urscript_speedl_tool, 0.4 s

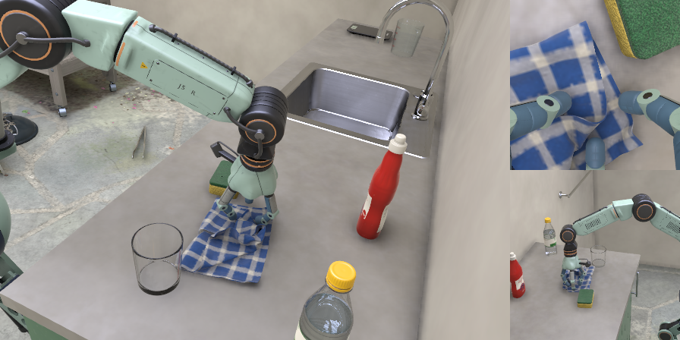R 42 540 641, -2 97 23, 91 -8 41, 45, tips 0 -31 147, 27 16 147, -26 15 146. Camera 1469, 6 56 82, 99 -11 0

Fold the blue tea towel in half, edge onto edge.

speedl(in_tool([0.005, 0.005, -0.001, -0.03, -0.02, 0.11]), a=5)
rq_move(137)
set_thumb([0.000, -0.030, -0.003])
set_index([0.023, 0.013, 0.000])
set_middle([-0.030, 0.017, -0.001])
